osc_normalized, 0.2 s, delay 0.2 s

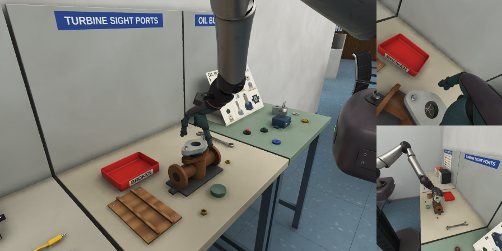R 540 -5 159, 0 0 -100, 100 -8 0, 96, tips 15 -12 123, 23 103 125, 6 105 126, -10 40 66, -21 39 59. Base. Camera 121 543 505, 58 -71 -40, -78 -63 -1

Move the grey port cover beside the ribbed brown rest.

[-0.003, -0.002, -0.048, 0.000, 0.000, 0.000, -0.77, -0.001, 0.051, 0.004, 0.003, -0.038, 0.006, -0.001, -0.065, -0.001, 0.000, 0.000, 0.000, 0.000, 0.000, 0.000, 0.000, 0.000, 0.000]
